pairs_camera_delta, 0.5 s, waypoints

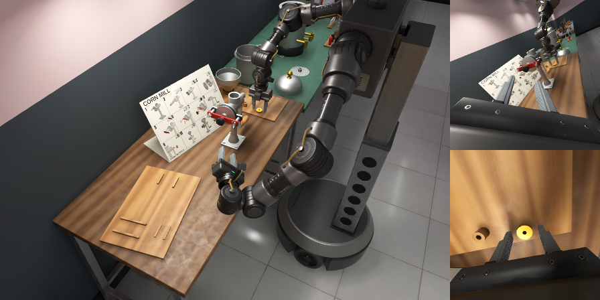R 179 -217 1836, 1 72 69, 88 32 -34, 52. L 9 14 1268, -3 -69 72, 73 48 48, 42. Base. Camera 1155, -1 -72 -69

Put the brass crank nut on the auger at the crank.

R: position x=+0 y=+6 z=+6 rotation rx=+0.0 ry=-0.1 rz=+0.2 | L: position x=+0 y=+0 z=+0 | base forward=+0 left=+0 turn_left=+0.0
